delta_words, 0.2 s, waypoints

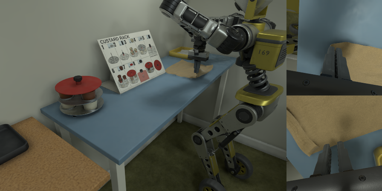R 396 362 1361, 3 100 -1, -69 2 73, 14. L 321 404 1095, 1 100 0, -79 1 61, 2. Base. Camera 463, 0 46 89, 100 0 0

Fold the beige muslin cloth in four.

R right 16 up 12 near 16 tipnear 1 ccw 6 tipright 1 close 4 L away 1 tipaway 0 open 3 B500500500
